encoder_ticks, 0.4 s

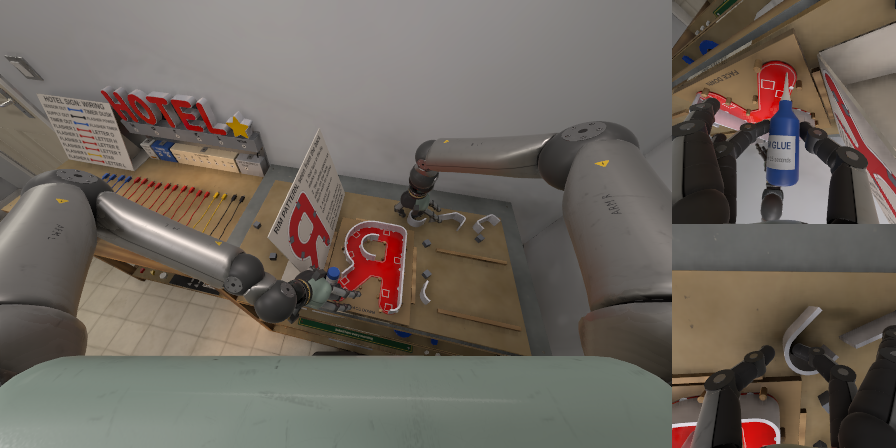R joints 90 26 -128 70 -53 2 -123, 644 -273 46, 14 -10 -99, -15 -98 8, 20, tips 0 -20 145, 23 103 129, 0 18 147, -23 103 129. L joints 79 35 -127 137 -14 -60 12, 361 13 113, 46 -43 -78, 70 72 1, 27, tips 0 24 145, 23 -78 145, 0 -21 146, -23 -78 145. Torso joints 893. Base. Head 0 55. Camera 128 0 729, 57 0 -82, 0 -100 0
3071,2339,596,2839,1443,2073,644,20,0,-20,145,23,103,129,0,18,147,-23,103,129,2945,2449,606,3603,1887,1364,2186,27,0,24,145,23,-78,145,0,-21,146,-23,-78,145,893,0,0,2048,2048,2674

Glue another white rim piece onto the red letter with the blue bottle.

3071,2340,596,2840,1443,2073,644,18,0,-19,145,23,104,129,0,16,147,-23,103,130,2940,2448,602,3596,1904,1365,2171,13,0,16,142,23,-78,144,0,-8,142,-23,-78,145,893,0,0,2048,2049,2674
